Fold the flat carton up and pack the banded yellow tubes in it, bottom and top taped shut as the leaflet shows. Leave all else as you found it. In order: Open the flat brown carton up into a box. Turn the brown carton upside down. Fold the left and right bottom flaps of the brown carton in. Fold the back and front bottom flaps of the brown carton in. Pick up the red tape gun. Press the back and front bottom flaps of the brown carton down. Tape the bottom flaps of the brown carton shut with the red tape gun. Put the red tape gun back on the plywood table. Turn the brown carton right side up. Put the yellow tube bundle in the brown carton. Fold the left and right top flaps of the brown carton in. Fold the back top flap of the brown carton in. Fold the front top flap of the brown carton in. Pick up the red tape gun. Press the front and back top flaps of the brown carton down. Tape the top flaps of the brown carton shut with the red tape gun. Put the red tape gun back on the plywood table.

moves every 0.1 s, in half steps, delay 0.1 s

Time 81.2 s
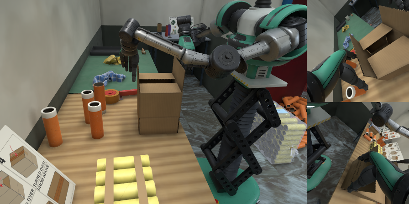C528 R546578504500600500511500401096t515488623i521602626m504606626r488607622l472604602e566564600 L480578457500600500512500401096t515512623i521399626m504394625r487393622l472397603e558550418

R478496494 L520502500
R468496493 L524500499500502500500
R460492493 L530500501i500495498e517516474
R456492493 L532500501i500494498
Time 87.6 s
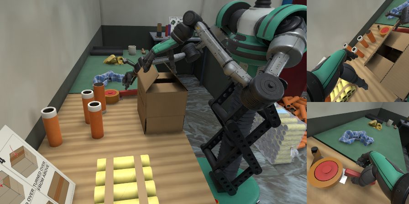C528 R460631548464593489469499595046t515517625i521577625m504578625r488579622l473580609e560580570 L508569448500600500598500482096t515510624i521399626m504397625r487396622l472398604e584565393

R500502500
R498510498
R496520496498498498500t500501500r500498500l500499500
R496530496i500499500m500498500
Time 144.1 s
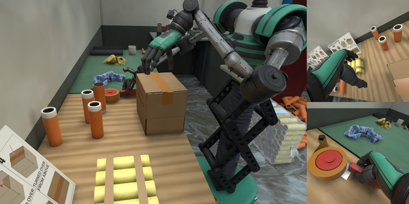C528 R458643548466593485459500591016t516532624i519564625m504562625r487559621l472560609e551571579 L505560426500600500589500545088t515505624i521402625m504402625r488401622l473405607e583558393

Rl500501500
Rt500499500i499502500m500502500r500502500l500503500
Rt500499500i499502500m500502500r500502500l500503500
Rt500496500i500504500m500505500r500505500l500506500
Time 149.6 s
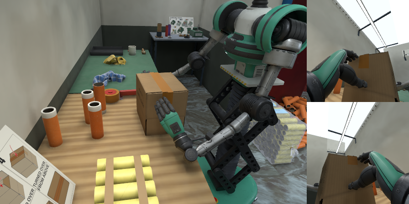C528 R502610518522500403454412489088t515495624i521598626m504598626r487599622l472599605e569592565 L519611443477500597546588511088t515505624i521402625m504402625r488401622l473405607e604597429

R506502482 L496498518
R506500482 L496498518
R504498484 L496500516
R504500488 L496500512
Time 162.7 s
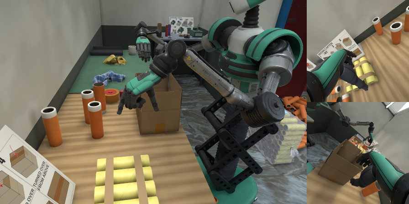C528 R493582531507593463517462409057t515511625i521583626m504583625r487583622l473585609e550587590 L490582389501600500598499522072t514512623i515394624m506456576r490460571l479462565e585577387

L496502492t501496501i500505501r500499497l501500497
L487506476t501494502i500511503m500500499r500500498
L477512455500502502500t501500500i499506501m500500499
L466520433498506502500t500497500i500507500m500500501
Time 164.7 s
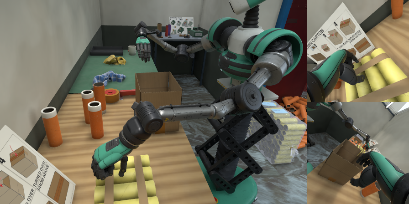C528 R493582531507593463517462409057t515511625i521583626m504583625r487583622l473585609e550587590 L472617355500600500598500518030t515484624i515422625m506457574r490460566l478461560e571573395

L502500500
hold
hold
L500504500
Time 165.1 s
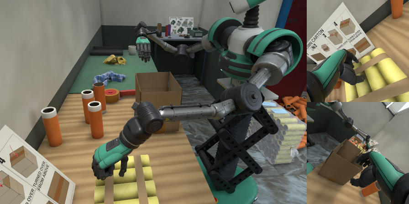C528 R493582531507593463517462409057t515511625i521583626m504583625r487583622l473585609e550587590 L473617355500600500598500518030t515484624i515422625m506457574r490460566l478461560e571573395

L498510498500502500500
L498514498
L498516500
L500514500
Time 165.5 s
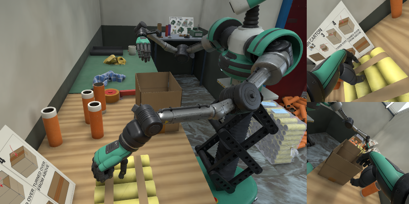C528 R493582531507593463517462409057t515511625i521583626m504583625r487583622l473585609e550587590 L472619355500600500599500517030t515484624i515422625m506457574r490460566l478461560e570572396

L502512500
hold
hold
hold
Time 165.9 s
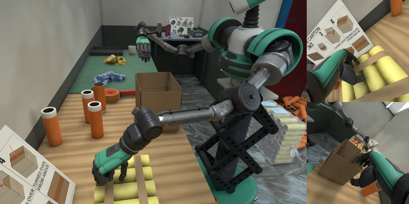C528 R493582531507593463517462409057t515511625i521583626m504583625r487583622l473585609e550587590 L472621355500600500599500517030t515484624i515422625m506457574r490460566l478461560e570573396

hold
L500500500
hold
L500502500
L500504500
L500504500
L500502500
L500502500t500496500i500503500
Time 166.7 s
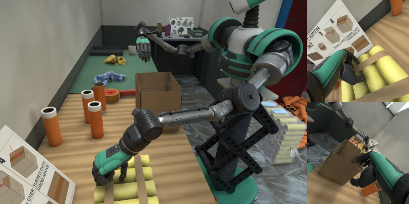C528 R493582531507593463517462409057t515511625i521583626m504583625r487583622l473585609e550587590 L472622355500600500599500517030t515484624i515422625m506457574r490460566l478461560e570573397

Lt500494500i500505500
Li500505500
Lt500496500i500505500
Lt500496500i500505500
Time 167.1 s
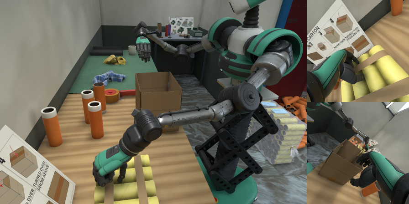C528 R493582531507593463517462409057t515511625i521583626m504583625r487583622l473585609e550587590 L472622355500600500599500517023t515479624i515426625m506457574r490460566l478461560e570573397

Lt500496500i500506500
Lt500496500i500506500
Lt500496500i500506500
Lt500496500i500501500
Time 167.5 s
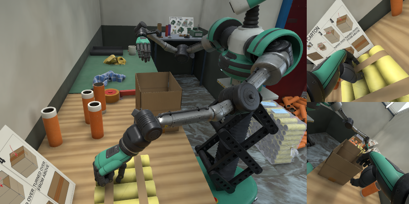C528 R493582531507593463517462409057t515511625i521583626m504583625r487583622l473585609e550587590 L472622355500600500599500517016t515475624i515432626m506457574r490460566l478461560e570573397

L500502500t500495500
Lt500495500
L502502500t500495500
L500502502t500495500
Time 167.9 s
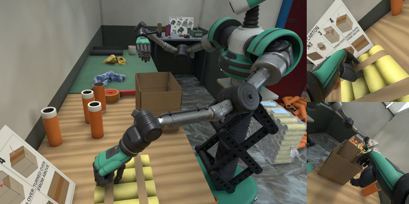C528 R493582531507593463517462409057t515511625i521583626m504583625r487583622l473585609e550587590 L472623355500600500599500517010t515470625i515433626m506456574r490460566l478461560e570573397

L500504500t501494498i501507498
L500504500t502483494i503519494m500500497r500500497l500500498
Lt504471487i505530488l501500497
Lt505465483i507536483m500500497r500500497
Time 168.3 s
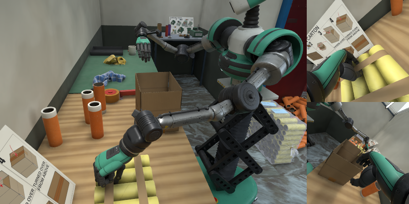C528 R493582531507593463517462409057t515511625i521583626m504583625r487583622l473585609e550587590 L472623355500600500599500517006t515467624i516435625m506456574r490460566l478461559e570573397

Lt505462480i507538480m500500497r500500497l501499497
Lt505462479i508539478m500500497r500500497
L498502500m500500497r500500497l500500498
Lt505462479m500500497r500500497l500500498
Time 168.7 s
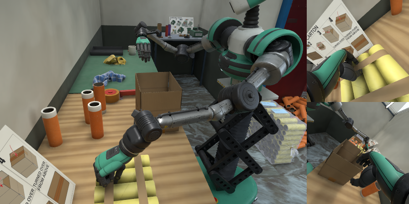C528 R493582531507593463517462409057t515511625i521583626m504583625r487583622l473585609e550587590 L473623355501600500599499517003t515464623i515436625m506456569r490460561l479460555e569573397

hold
Lm500500497r500499497l500499498
R500498500 L498500500
R500488500500500502500e502490500 L498488500m500500497l500499498e504492500
R502470500e504472498 L500470500e502468504
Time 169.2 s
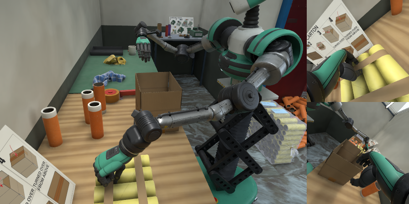C528 R493582531507593463517462409057t515511625i521583626m504583625r487583622l473585609e550587590 L472623355501600500599499517003t515464623i515436625m507456565r490459557l479459553e569573397

R502452500e504452498 L500448498m500499498r499499499e500446508
R504444502e502446496 L502438500e496436508
R502450502e502450496 L502444502e496438508
R500460502e504456496 L500456502i508538479r500498499e494440510
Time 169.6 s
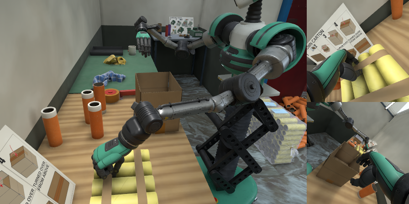C528 R493573531507593463517463409057t515511625i521583626m504583625r487583622l473585609e550579590 L472615355500600500599500517004t515465623i516437625m507455563r490459556l478458551e569564398

R498466500e504458496 L498462500e490438514
R498474500e508462498 L500472500e482430520
Re508472498 Le473422527
L502496502
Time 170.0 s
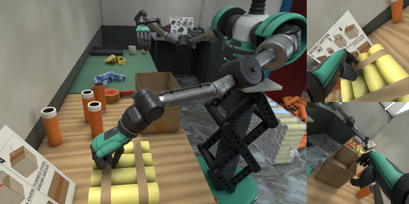C528 R493566531507593463517463409057t515511625i521583626m504583625r487583622l473585609e551571589 L472607355500600500599500517004t515465623i515437625m507455563r490457556l478458551e567551401

hold
hold
R500496500500500500500
hold
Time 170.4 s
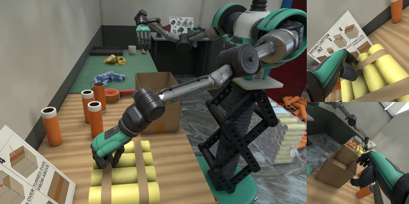C528 R493566531507593463517462409057t515511625i521583626m504583625r487583622l473585609e552569589 L472607355500600500599500517004t515465623i515437625m507455563r490457556l478458551e565545403

L506488506
L510480514
L518474522e553562467
L523460529
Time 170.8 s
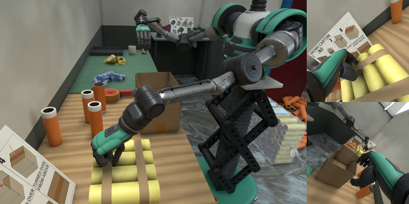C528 R493566531507593463517462409057t515511625i521583626m504583625r487583622l473585609e552569589 L473606356500600500599500517004t515465623i515437625m507455563r490457556l478458551e569553400

L529452543
L531440557500500498500
L531434565500500496500
L532428569
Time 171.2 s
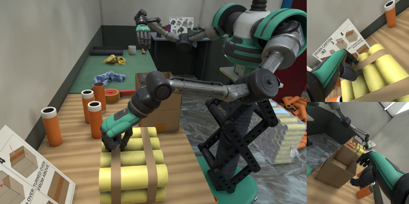C528 R493566531507593463517462409057t515511625i521583626m504583625r487583622l473585609e552569589 L478597364500600499599500517004t515465623i515437624m507455563r490457556l478458551e580562394

L532428573502500496500
L532426573502498494500
L532426573
L530426573500498496500
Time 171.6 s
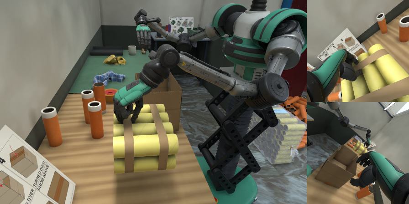C528 R493566531507593463517462409057t515511625i521583626m504583625r487583622l473585609e552569589 L484583379502600499598498518004t515465623i515437624m507455563r490457556l478458551e586563391

L530428575500500496500
L530428575500500496500
L526432579
L520444588502498496500
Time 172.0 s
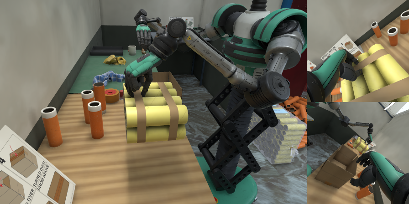C528 R493566531507593463517462409057t515511625i521583626m504583625r487583622l473585609e552569589 L491569394504600498598497518003t515465623i515437624m507455563r490457556l478458551e585562390

L514454596
L510460600
L510464600
L510472602
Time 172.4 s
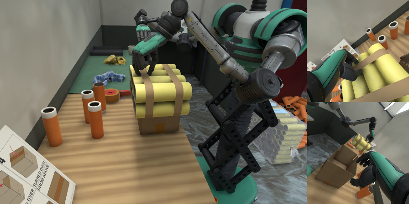C528 R493566531507593463517463409057t515511625i521583626m504583625r487583622l473585609e552569589 L494560413505600498598496520003t515465623i515437624m507455563r490457556l478458551e579561394

L508482604e463492533
L506492606e468480521
L506496604e472466511
L506498604e470456511
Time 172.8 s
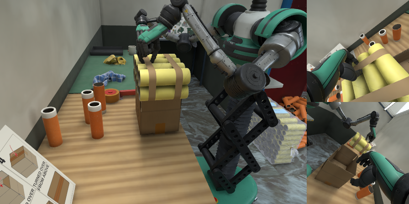C528 R493566531507593463517462409057t515511625i521583626m504583625r487583622l473585609e552569589 L496556435505600498598495520003t515465623i515437624m507455563r490457556l478458551e572559401

L506498606e468450515
L506500606e466450521
L506500602e465454531
L504502598e465462539
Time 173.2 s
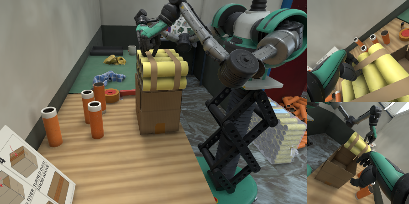C528 R493566531507593463517463409057t515511625i521583626m504583625r487583622l473585609e552569589 L497557456505600498598495519003t515465623i515437624m507455563r490457556l478458551e565549404

L500504588e467476545
L496508572
L493510554
L495508538
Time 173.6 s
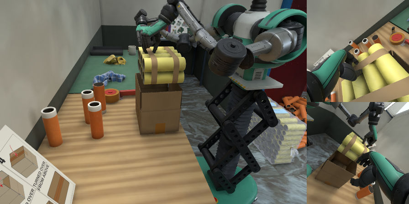C528 R493566531507593463517462409057t515511625i521583626m504583625r487583622l473585609e552569589 L498558475505600498598495519003t515465623i515437624m507455563r490457556l478458551e558544413

L497504524
hold
hold
hold
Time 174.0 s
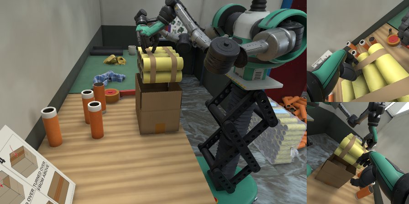C528 R493566531507593463517462409057t515511625i521583626m504583625r487583622l473585609e552569589 L497560481505600499598495519003t515465623i515437624m507455563r490457556l478458551e556544417

hold
hold
L502496500
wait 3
L500502500498502498500
L498508502
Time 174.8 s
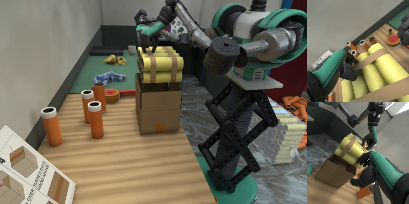C528 R493566531507593463517462409057t515511625i521583626m504583625r487583622l473585609e552569589 L497560480505600499598495519003t515465623i515437624m507455563r490457556l478458551e556544417

L498514504498502498500
L498520504498502498500
L498526502
L500532500
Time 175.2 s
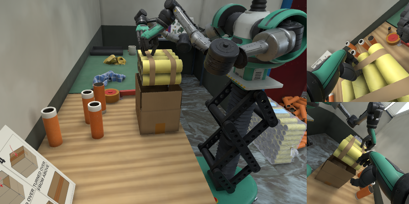C528 R493566531507593463517462409057t515511625i521583626m504583625r487583622l473585609e552569589 L496564481506600497598495518003t515465623i515437624m507455563r490457556l478458551e556545418

L502536500
L502542500
L500548500
L500560500
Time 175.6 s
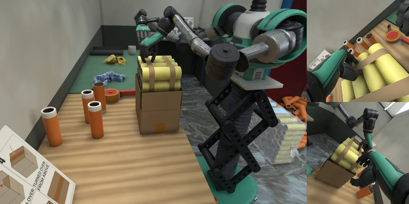C528 R493566531507593463517462409057t515511625i521583626m504583625r487583622l473585609e552569589 L496572481506600497598495518003t515465623i515437624m507455563r490457556l478458551e558549417

L500568500
L502572500e514526494
L502574500t506462478i508537480e514524494
L500574500e514526496
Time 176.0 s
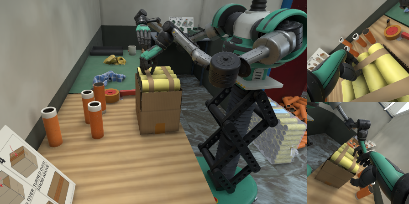C528 R493566531507593463517462409057t515511625i521583626m504583625r487583622l473585609e552569589 L496587481506600497598495518003t515465623i515437624m507455563r490457556l478458551e560555416

L500578500e512530500
L500576500
L500574500
L500572500
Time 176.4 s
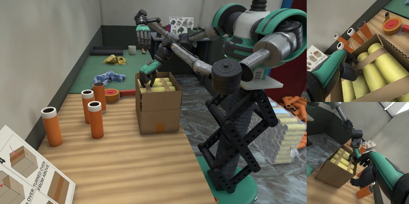C528 R493566531507593463517462409057t515511625i521583626m504583625r487583622l473585609e552569589 L496604481506600496598495518003t516465623i515437624m507455563r490457556l478458551e563561415

L502566500
L502556500
L502542500
L502530502
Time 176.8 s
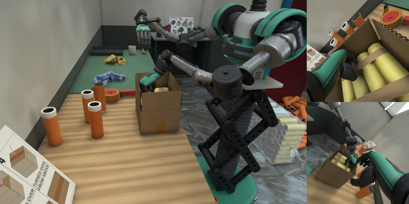C528 R493566531507593463517462409057t515511625i521583626m504583625r487583622l473585609e552569589 L496617481506600496598494517003t516465623i515437624m507455563r490457556l478458551e566567416

L500518500
L500512500
L500506500
hold
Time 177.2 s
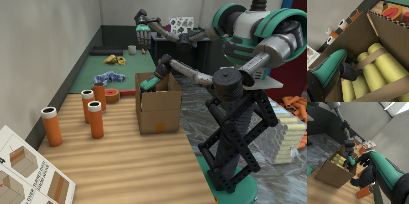C528 R493566531507593463517462409057t515511625i521583626m504583625r487583622l473585609e552569589 L496621481506600497598495517003t516465623i515437624m507455563r490457556l478458551e567569417

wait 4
Lt503467483i506531486l500500499
Lt501474488i504524490
L502500498t500486495i502513496
Lt500499500i500501500l500500501
Lt500501500i500499500
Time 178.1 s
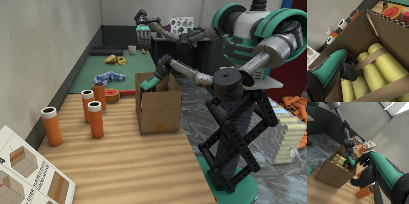C528 R493566531507593463517462409057t515511625i521583626m504583625r487583622l473585609e552569589 L496621481506600496598495518004t516465624i515437624m507455563r490457556l478458550e567569417

L500502500t500501500i500498501
Lt500502499i500497500
Lt500502500i500496501
Lt500509500i500490501m500500502r500501502l501500501
